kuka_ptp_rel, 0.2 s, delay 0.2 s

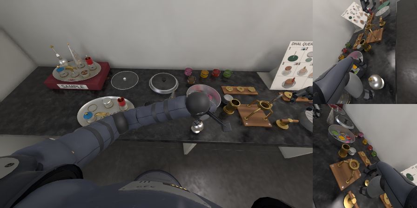R joints 49 75 -39 60 107 -74 -58, 516 -592 174, 0 0 -100, 82 58 0, 26, tips 15 26 125, 24 68 125, 6 67 126, -10 40 66, -21 39 59. L joints 46 -3 -66 104 24 -89 36, 415 -169 121, 0 0 -100, -72 69 0, 73, tips 15 -3 124, 24 -91 126, 6 -91 125, -10 -40 66, -22 -39 60. Torso joints 801. Base. Head 8 54. Camera 123 10 603, 58 8 -81, 14 -99 0

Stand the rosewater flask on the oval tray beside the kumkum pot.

R: PTP_REL {A1 -0.06, A2 0.02, A3 0.01, A4 0.03, A5 0.04, A6 0.04, A7 -0.01}
L: PTP_REL {A1 -1.95, A2 0.86, A3 -1.40, A4 -1.62, A5 -1.71, A6 3.10, A7 -0.09}
